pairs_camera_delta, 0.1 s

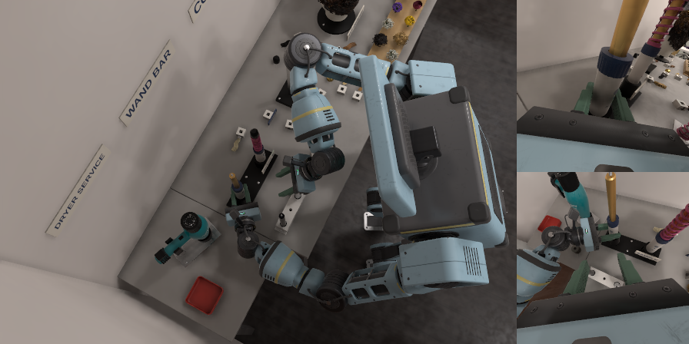R 72 38 1541, -58 33 74, -13 -94 32, 52. L -65 60 1710, -15 -83 53, 98 -20 -4, 33. Base. Camera 1719, -9 -31 -95

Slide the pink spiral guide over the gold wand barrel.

R: position x=+28 y=-16 z=+11 rotation rx=+0.4 ry=+2.2 rz=-15.0 | L: position x=+0 y=+0 z=+0 rotation rx=-0.1 ry=+0.3 rz=+0.0 grip=-10 | base forward=+0 left=+0 turn_left=+0.0
